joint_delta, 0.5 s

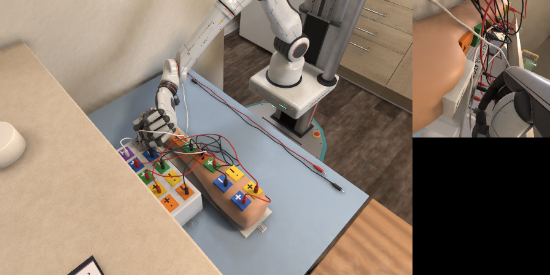R joints 16 28 104 95 63 130, 827 -24 144, 97 -6 -25, 8 99 7, 0, tips 23 53 155, 26 78 157, 9 64 89, -14 61 79, -31 60 72. Torso joints 361. Base. Camera 1013 553 860, -39 -48 -79, -74 67 -3

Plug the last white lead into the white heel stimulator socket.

R498503496503498500501t502510495i502490494m500500500r500500499l501500500 B500500500
